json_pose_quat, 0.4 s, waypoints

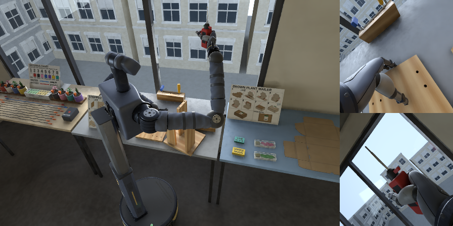R 551 -49 1693, -15 99 8, 95 13 28, 0, tips 24 33 125, 21 47 113, 6 33 95, -8 32 95, -26 44 104. L 398 296 829, -14 -13 -98, -72 -67 19, 96, tips 15 12 123, 21 -97 126, 4 -107 125, -12 -107 121, -28 -104 102. Base. Camera -270 -996 2225, 38 63 -67, 82 -57 -8
{"right": {"position": [0.551, -0.049, 1.693], "rotation": [0.484, -0.365, -0.574, -0.551], "gripper": 0.000, "thumb": [0.024, 0.033, 0.125], "index": [0.021, 0.047, 0.113], "middle": [0.006, 0.033, 0.095], "ring": [-0.008, 0.032, 0.095], "little": [-0.026, 0.044, 0.104]}, "left": {"position": [0.398, 0.296, 0.829], "rotation": [0.088, 0.913, -0.397, -0.037], "gripper": 0.096, "thumb": [0.015, 0.012, 0.123], "index": [0.021, -0.097, 0.126], "middle": [0.004, -0.107, 0.125], "ring": [-0.012, -0.107, 0.121], "little": [-0.028, -0.104, 0.102]}, "base": [0.000, 0.000, 0.000]}

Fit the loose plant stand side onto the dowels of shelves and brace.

{"right": {"position": [0.549, -0.048, 1.694], "rotation": [0.482, -0.365, -0.576, -0.550], "thumb": [0.020, 0.054, 0.119], "index": [0.019, 0.033, 0.104], "middle": [0.006, 0.026, 0.078], "ring": [-0.006, 0.025, 0.085], "little": [-0.017, 0.036, 0.098]}, "left": {"position": [0.359, 0.274, 0.829], "rotation": [0.089, 0.911, -0.402, -0.036], "index": [0.021, -0.093, 0.127], "middle": [0.004, -0.106, 0.126], "ring": [-0.012, -0.106, 0.121]}}
